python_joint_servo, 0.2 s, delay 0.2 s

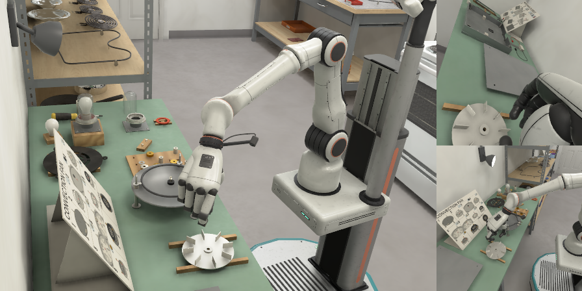R joints -6 9 108 35 46 -88, 622 186 103, 8 6 -99, 62 78 10, 18, tips 24 39 155, 24 95 156, 9 61 105, -14 57 94, -31 55 84. Torso joints 385. Base. Camera 1146 1112 919, -44 -76 -48, -88 47 8
arm.servo_j([-0.112, 0.151, 1.882, 0.604, 0.804, -1.539])
arm.gripper.move(0.018)
arm.move_thumb(0.024, 0.039, 0.155)
arm.move_index(0.024, 0.095, 0.156)
arm.move_middle(0.009, 0.061, 0.105)
arm.move_ring(-0.014, 0.057, 0.094)
arm.move_little(-0.031, 0.055, 0.084)
torso.move(0.385)
base.move(0.000, 0.000, 0.000)

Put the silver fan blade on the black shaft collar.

arm.servo_j([-0.159, 0.275, 1.856, 0.655, 0.782, -1.603])
arm.move_thumb(0.025, 0.039, 0.155)
arm.move_index(0.024, 0.094, 0.156)
arm.move_middle(0.008, 0.062, 0.105)
arm.move_little(-0.030, 0.056, 0.084)
